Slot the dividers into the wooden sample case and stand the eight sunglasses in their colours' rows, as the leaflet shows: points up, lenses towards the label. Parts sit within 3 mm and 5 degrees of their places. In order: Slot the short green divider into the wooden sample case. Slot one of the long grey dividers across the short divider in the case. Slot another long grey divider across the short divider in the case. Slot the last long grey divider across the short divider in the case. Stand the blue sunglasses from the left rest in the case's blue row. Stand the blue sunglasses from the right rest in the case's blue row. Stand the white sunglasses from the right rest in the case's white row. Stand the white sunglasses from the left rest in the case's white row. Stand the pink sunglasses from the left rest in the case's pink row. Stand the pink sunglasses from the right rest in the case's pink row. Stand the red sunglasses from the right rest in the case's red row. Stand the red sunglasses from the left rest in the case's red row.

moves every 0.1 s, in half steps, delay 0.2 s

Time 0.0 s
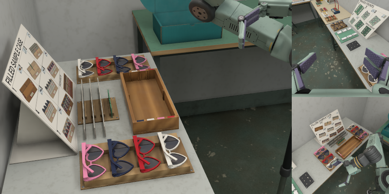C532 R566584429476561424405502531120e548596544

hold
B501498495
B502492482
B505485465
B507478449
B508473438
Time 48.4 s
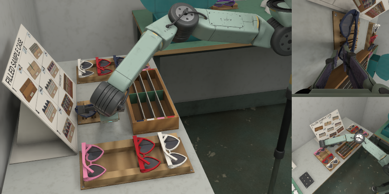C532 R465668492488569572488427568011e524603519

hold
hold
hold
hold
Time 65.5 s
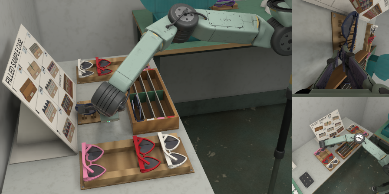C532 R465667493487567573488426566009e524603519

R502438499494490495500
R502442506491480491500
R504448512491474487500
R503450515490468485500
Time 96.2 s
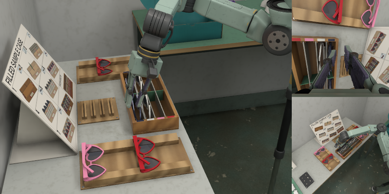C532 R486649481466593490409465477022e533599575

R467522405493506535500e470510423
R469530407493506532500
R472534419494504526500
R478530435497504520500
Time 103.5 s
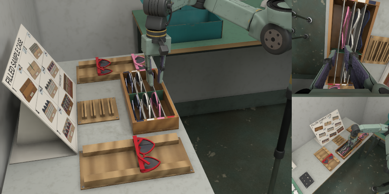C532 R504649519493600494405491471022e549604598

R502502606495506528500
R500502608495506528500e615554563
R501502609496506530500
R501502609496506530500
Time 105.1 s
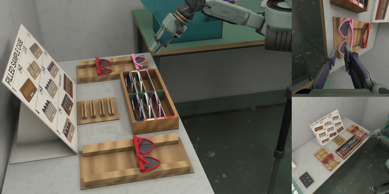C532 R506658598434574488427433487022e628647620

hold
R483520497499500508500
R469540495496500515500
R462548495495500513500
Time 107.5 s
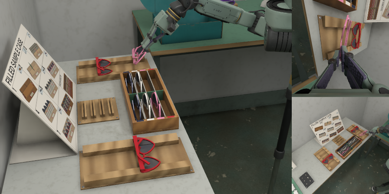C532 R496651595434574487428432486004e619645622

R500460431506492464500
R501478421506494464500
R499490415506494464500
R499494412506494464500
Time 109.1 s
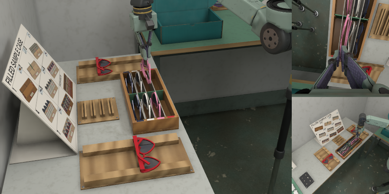C532 R496641548504600495405502469004e563596607

R503540500498500501500
R500538500
R498536501
R497536500
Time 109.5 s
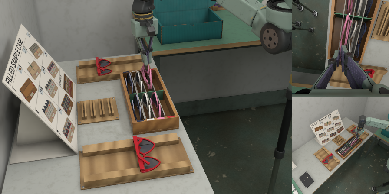C532 R497647547503600495405501469004e563599608

R497538500
R500536500
R500524500
R500512500500500500510
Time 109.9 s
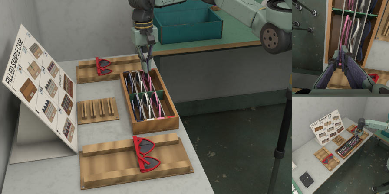C532 R496655547503600495405501469004e563603609

R500504500500500500509
hold
hold
hold
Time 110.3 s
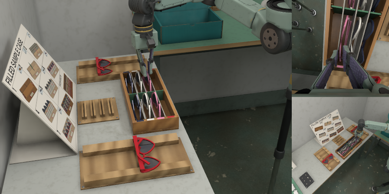C532 R496657547503600495405501469015e563605609

hold
R498474501
R496452508499502506507
R484452526497504517500
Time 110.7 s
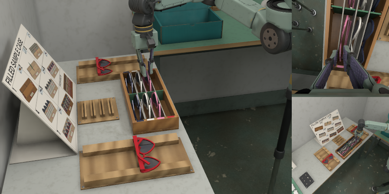C532 R496657548503600495405501469015e563605609

R470472548496506525500
R461490562495506531500
R457498564494506533500
R460502565494506536500
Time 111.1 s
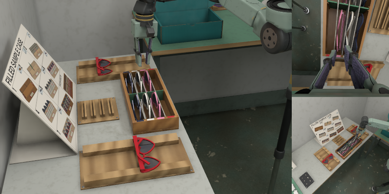C532 R492649554491599493405489472022e568602612

R462502564494508536500
R460504565494508536500
R457506564494506533500
R453514572494506533500
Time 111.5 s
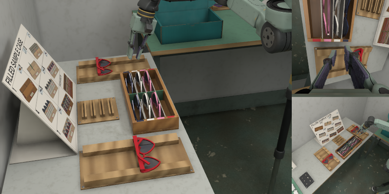C532 R484649567466594489409465478022e580609618

R452522578494508533500
R454532577496508532500
R459536570495506528500
R468534555498504521500
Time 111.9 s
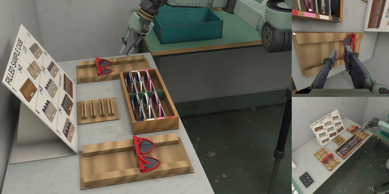C532 R474652582445583488419444484022e589619622

R474526540498504514500
R486516522499502508500
hold
hold
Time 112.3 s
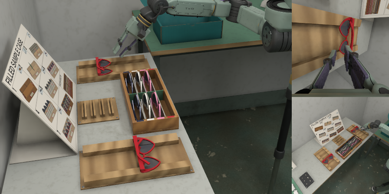C532 R468658593434575488427433487022e594630623

hold
hold
hold
R485518496500500507500
R469536495499500513500
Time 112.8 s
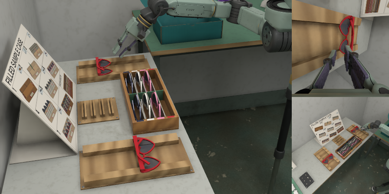C532 R468659593434574488427433487022e594631623

R464544494498500511500
R467536494
R469524495
R474514494501500502478
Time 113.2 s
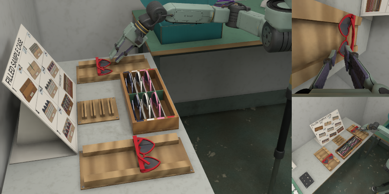C532 R463665592430570487431428487022e593637622

R484506499
R494500499
hold
hold
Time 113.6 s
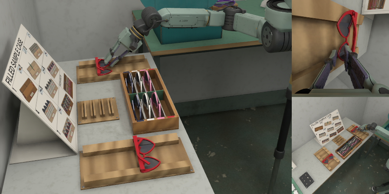C532 R458668591429569487432428487016e589638621

hold
hold
R503480500
R506456501
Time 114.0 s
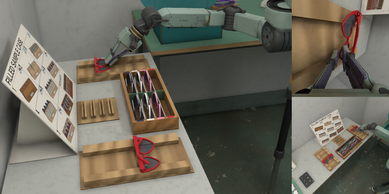C532 R458667591428568487433427487010e589638621

R507440500498500494500
R510436497499500488500
R515426487503498480500
R524414478505496472500
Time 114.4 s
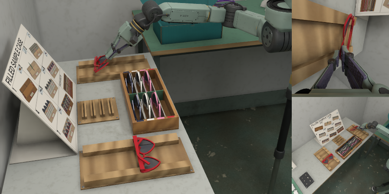C532 R459660591428569487433427487004e589634621

R537420466506494467500
R548434454506494464500
R562460439506494464500
R574478428507492461500
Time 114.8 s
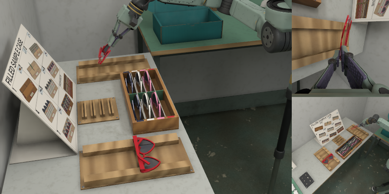C532 R464644587442580488421440483004e583617621

R583492424507492461500
R583494424507492461500
R584494421506494459500
R582496422507494461500
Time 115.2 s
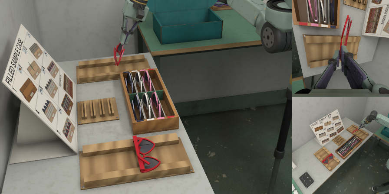C532 R478638574464593490410463477004e579604617

R582502425505494462500
R573508434506494467500
R561516444503494473500
R544520459502496482500
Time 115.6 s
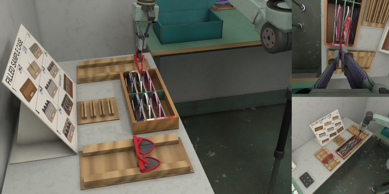C532 R494637558490599493405488472004e573596613

R524514478500500490500
R509506491
hold
hold
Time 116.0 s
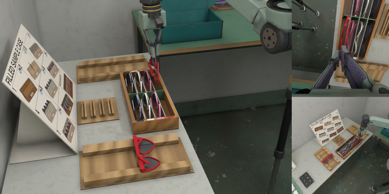C532 R504640549503600495405502469004e570595610

R503518500500498500500
R503536500502496499500
R503544500
R503536500
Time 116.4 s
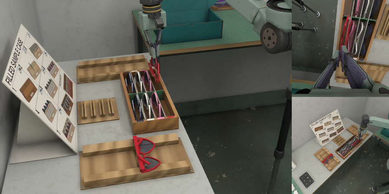C532 R504641549504600495405502469004e569595610

R500534500
R497536500
R497540500
R499538498
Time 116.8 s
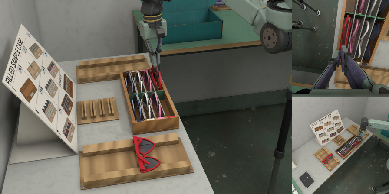C532 R505649549505600496405503468004e569599611

R500524500
R500512500500500500510
R500504500500500500509
hold
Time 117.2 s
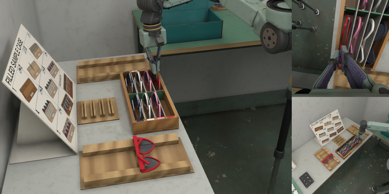C532 R504656549505600496405503468004e568602612

R500500500
hold
hold
R500474497
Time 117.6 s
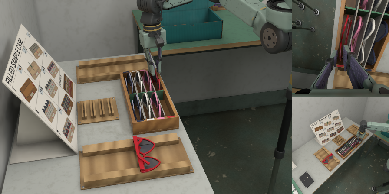C532 R504657549505600496405503468015e568603612

R502450486501500504507
R503454452498502514500
R505474418496504522500
R508492394494506526500
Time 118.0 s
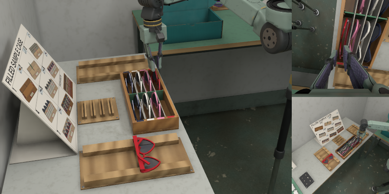C532 R504651547502600496405501468018e569600611

R509500388494506529500
R509502388494506529500
R509502391494506529500
R507502389494506529500
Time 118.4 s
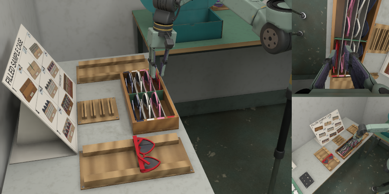C532 R506649526483598493406482472022e565596608

R507502389492506530500e445482446
R507502389492506530500e429508438
R509504388494506529500e421512426
R509508388494506526500e422502411
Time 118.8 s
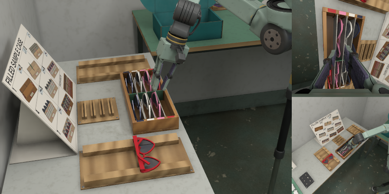C532 R507650504463593491410462477022e555591599

R509514388494504526500e421514399
R509520391495504523500e424520389
R509526395495504521500e435514384
R508528401495504518500
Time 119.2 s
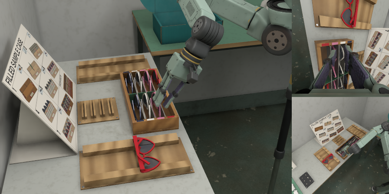C532 R509652481446584489418445482022e539593581

R509530408496502515500
R507526427498502511500
R505520445499502508500
R502510472499500506500
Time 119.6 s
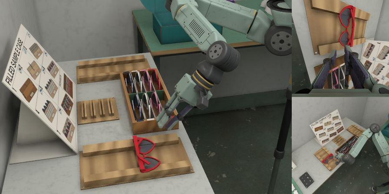C532 R511658461437576488425436486022e528595557

R500504490
hold
hold
R486516498497500507500
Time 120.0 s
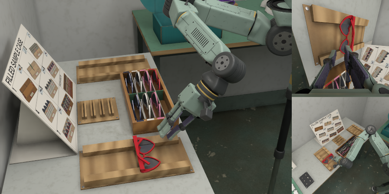C532 R511660456434574489427433486022e525596547

R472532495496500512500
R465540495496500512500
R467534494499500508500
R469522495
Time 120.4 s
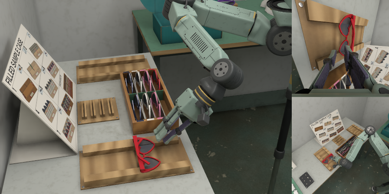C532 R508664455430571487431429487022e525598547

R475512496500500500478
R483504497
hold
hold
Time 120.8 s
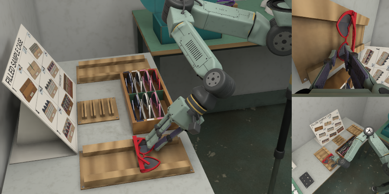C532 R502668454429569488432428488018e524601546

hold
hold
hold
R504480502
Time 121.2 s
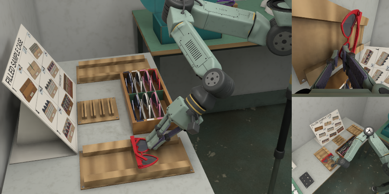C532 R502667454428569487433427488010e524601546

R505456504
R506440505501500494500
R506436508500500490500
R504424517502498482500
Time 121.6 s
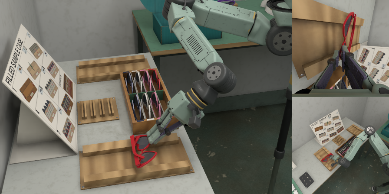C532 R502661454428568487433427488005e525598547

R505416528503496473500e515488553
R507420544506494467500e511512561
R508438560506494464500e512520565
R509460579508494463500e519518575
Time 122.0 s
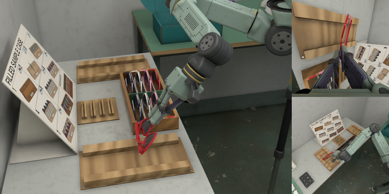C532 R504646459439578487424437485004e528592554

R514478593508492463500e525520580
R514490600508492463500e533510582
R514494603508494463500e537506577
R516494602508494463500e534516569
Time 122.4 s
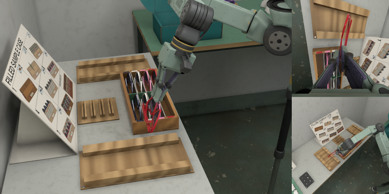C532 R506639475461591488411460478004e531597569

R517496603507494461500
R514500600508494463500
R513508594509494467500e533506547
R512516575506494474500e536488541
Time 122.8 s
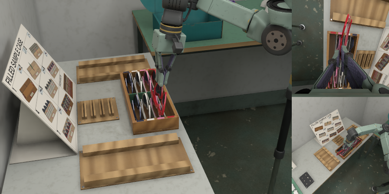C532 R509637495486599491405484473004e539600584

R509518557506496481500e535474532
R505512531e520480515
R501506512502500496500
hold
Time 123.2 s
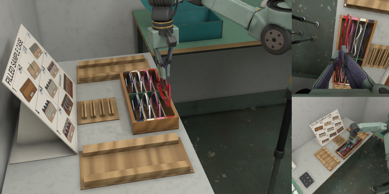C532 R511640510503600495405501469003e546599593

R500500500
R502502499
R502518499504500502500
R502536499507498503500
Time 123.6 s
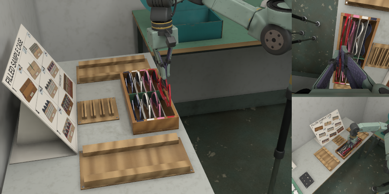C532 R511640510504600495405502469004e546598593

R502540499506498501500
R500536497
R499534498503500500500
R497536500
